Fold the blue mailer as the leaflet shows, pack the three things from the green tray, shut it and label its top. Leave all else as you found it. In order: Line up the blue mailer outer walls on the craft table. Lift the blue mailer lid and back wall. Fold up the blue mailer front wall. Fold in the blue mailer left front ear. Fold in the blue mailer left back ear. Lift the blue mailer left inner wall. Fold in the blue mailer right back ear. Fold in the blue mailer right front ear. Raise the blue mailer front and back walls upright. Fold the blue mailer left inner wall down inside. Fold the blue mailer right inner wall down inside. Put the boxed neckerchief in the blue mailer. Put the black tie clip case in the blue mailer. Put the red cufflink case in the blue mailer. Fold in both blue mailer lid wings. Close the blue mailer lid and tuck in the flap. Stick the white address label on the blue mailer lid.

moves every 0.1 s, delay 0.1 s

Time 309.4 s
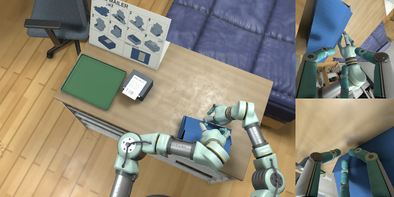C570 R568812335460591514486509401024t500480647i517510647m483510647e605758257 L558763306520583552432474568056t500536647i531482647m469482646e479734285

L498507496500499500500
R498498497 L498516493
L497523491
L497525491500499499500
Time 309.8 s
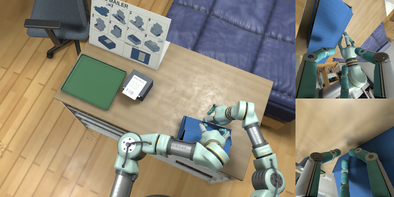C570 R568812335460591514486509401024t500480647i517510647m483510647e605758257 L558767305520583552431474568056t500536647i531482647m469482646e479736285

L497525493
L498526495
L498527496501500500500
R499499498 L499527497i501499500e500527500
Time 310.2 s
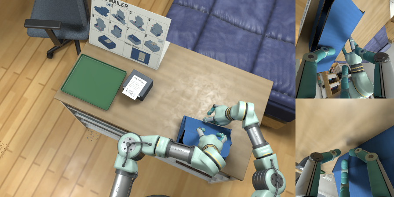C570 R568812334460591514486509401024t500480647i517510647m483510647e606758257 L557776303520583552430474567055t500536647i530483646m469482646e478742286

L499528499500500501500i502499501e501530499
L499528502497500501500i503498501m499500500e500527499
L500528504496499502500e501526498
Rm500504501 L499528504496499501500t500501500i501499501m499499500
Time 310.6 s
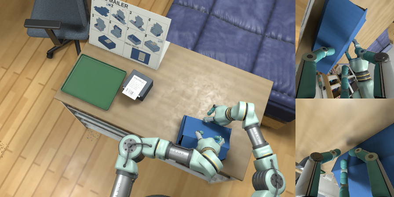C570 R568812334460591514486509401023t500480647i518510647m483507646e606758257 L557784302519584552431474567057t500536647i533482646m469482646e479748286

L499528500501500500500i498501501
Rm499505501 L497528496506500498500t500502500m498499500
Rm499506501 L496527493506500498500
Rm499507501 L496524492502500499500i491504499
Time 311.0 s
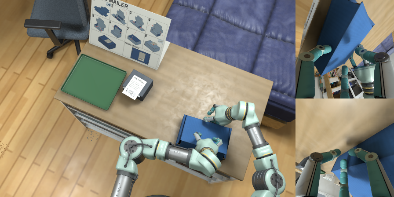C570 R568812334460591514486509401023t500480647i518509647m483507646e605758257 L557794301519584551431475567065t500538647i540477647m467481646e478757285

Ri500501500 L497516495i490505499
Rm499508501 L498508497i490505499
Li490505499
Rm498509502
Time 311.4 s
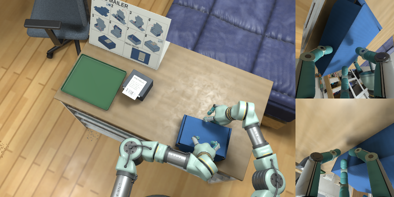C570 R568812335460591514486509401023t500480647i518510647m483507646e605758257 L556800299519584550431475568063t500538647i536480647m467481646e477760284

Li491504499
Ri499501499m498509502
Rm498510502 L499498502497500501500t500502500i493503499m498499500
L499496503490499504500
Rm498510502 L499495504483499506500t500504500i495502499m497498500
